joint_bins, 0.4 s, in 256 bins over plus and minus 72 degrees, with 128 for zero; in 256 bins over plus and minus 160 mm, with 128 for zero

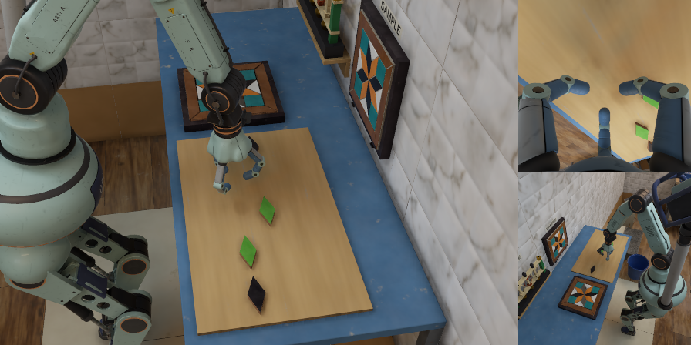R joints 17 22 126 11 21 36, 363 -110 49, 5 1 -100, 46 -89 2, 46, tips 0 -32 133, 26 15 132, -27 15 132. Torso joints 254. Base. Camera 249 -1085 1003, 13 71 -69, 99 -17 1

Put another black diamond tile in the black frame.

148 134 117 136 134 100 82 128 128 128 128 128 128 128 128 128 128 128 128 128
